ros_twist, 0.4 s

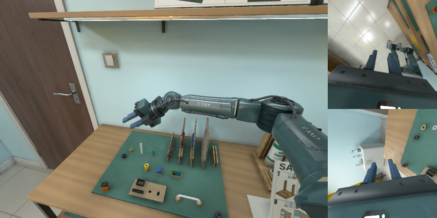R 601 -100 284, 43 73 -53, -4 -57 -82, 33. L 308 350 376, 0 0 -100, 0 -100 0, 31. Base. Head -24 30. Camera 112 -37 623, 79 -35 -50, -41 -91 0

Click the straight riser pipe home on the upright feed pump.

right_twist: {linear: {x: 0.010, y: 0.016, z: -0.078}, angular: {x: -1.04, y: -0.67, z: 0.67}}
right_gripper: {position: 0.033}
left_twist: {linear: {x: 0.000, y: 0.000, z: 0.000}, angular: {x: 0.00, y: 0.00, z: 0.00}}
left_gripper: {position: 0.031}
cmd_vel: {linear: {x: 0.000, y: 0.000}, angular: {z: 0.000}}
head: {pan: 0.00, tilt: 0.00}
